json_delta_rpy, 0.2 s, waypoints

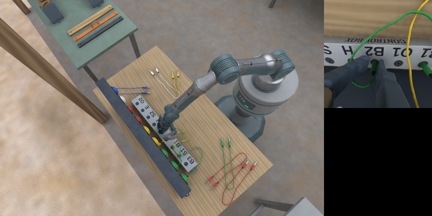R 725 -187 66, 37 -4 -93, 26 96 6, 23. Base. Camera 836 157 1382, -15 -33 -93, -78 61 -9

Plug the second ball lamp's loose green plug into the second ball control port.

{"arm": {"position": {"x": 3.1, "y": -1.9, "z": 1.3}}}
